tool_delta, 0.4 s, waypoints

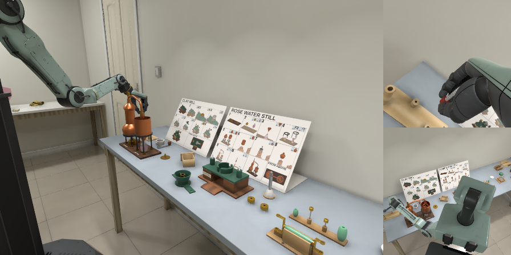R -347 300 1494, 10 99 11, 72 -14 68, 7, tips 19 41 148, 30 67 150, 8 66 150, -13 52 68. Base. Camera 486, 0 27 96, 100 1 0

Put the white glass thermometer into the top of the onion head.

R469480440499502495493t500508498i499496499m500496498r500500499 B500500500
